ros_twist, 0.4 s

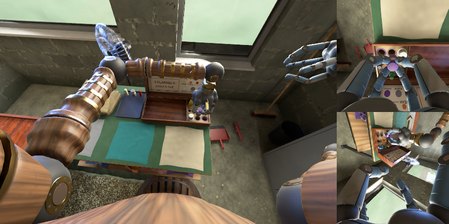R 609 -503 1242, 17 81 -56, 67 33 67, 40, tips 0 -30 179, 146 0 157, 0 30 179, -146 0 157. L 546 -159 974, -1 0 -100, -70 71 0, 26, tips 0 22 179, 23 0 179, 0 -24 179, -24 0 179. Camera 105 -1 1629, 53 4 -85, 7 -100 0

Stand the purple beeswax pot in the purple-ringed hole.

right_twist: {linear: {x: 0.000, y: 0.000, z: 0.000}, angular: {x: 0.00, y: 0.00, z: 0.00}}
right_gripper: {position: 0.040}
right_thumb: {thumb_x: 0.000, thumb_y: 0.000, thumb_z: 0.000}
right_index: {index_x: 0.000, index_y: 0.000, index_z: 0.000}
right_middle: {middle_x: 0.000, middle_y: 0.000, middle_z: 0.000}
right_ring: {ring_x: 0.000, ring_y: 0.000, ring_z: 0.000}
left_twist: {linear: {x: -0.003, y: -0.099, z: -0.021}, angular: {x: 0.00, y: 0.00, z: 0.00}}
left_gripper: {position: 0.012}
left_thumb: {thumb_x: 0.000, thumb_y: 0.000, thumb_z: 0.000}
left_index: {index_x: 0.000, index_y: 0.000, index_z: 0.000}
left_middle: {middle_x: 0.000, middle_y: 0.000, middle_z: 0.000}
left_ring: {ring_x: 0.000, ring_y: 0.000, ring_z: 0.000}
